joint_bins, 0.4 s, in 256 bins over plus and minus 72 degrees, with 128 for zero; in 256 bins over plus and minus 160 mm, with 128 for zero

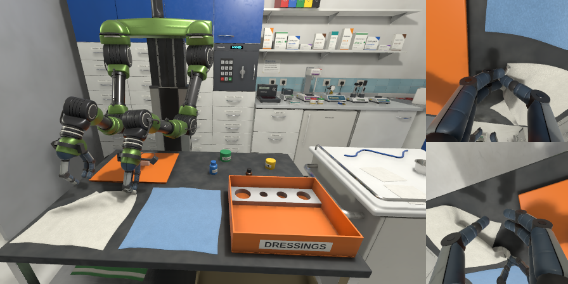R joints -10 26 96 -14 -85 -161, 650 -147 940, -1 0 -100, -98 22 1, 24, tips 0 -22 145, 12 20 146, -12 20 147. L joints -19 26 90 -9 -77 -154, 649 23 906, 0 -15 -99, 100 9 -1, 0, tips 0 13 142, 12 4 143, -12 3 144. Torso joints 592. Base. Camera 1199 323 1318, -92 -2 -39, -3 100 1

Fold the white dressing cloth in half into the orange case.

119 136 110 110 126 160 49 128 128 128 128 128 128 128 128 128 131 127 130 136 130 128 0 128 128 128 128 128 128 128 128 128 128 128 128 128
